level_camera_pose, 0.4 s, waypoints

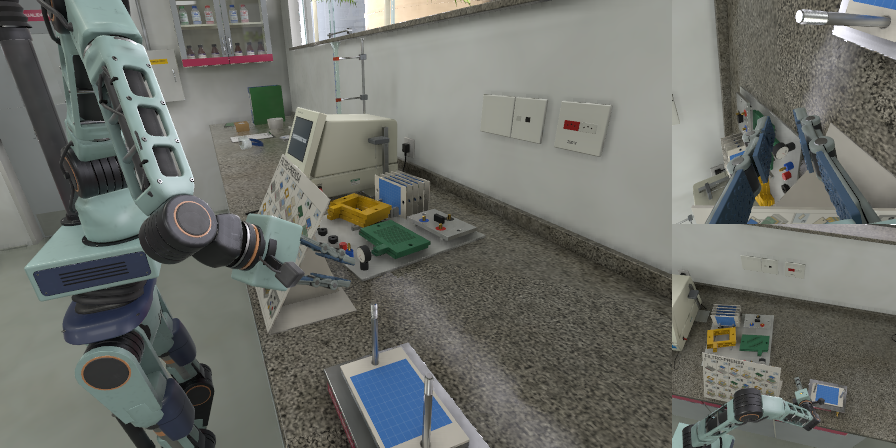R -15 325 537, 64 56 53, -28 81 -51, 25. Base. Camera 498, -3 41 91, 100 7 0
R496581384564556553472581449025 B500500500

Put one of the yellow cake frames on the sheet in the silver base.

R506571409547572551478566428092
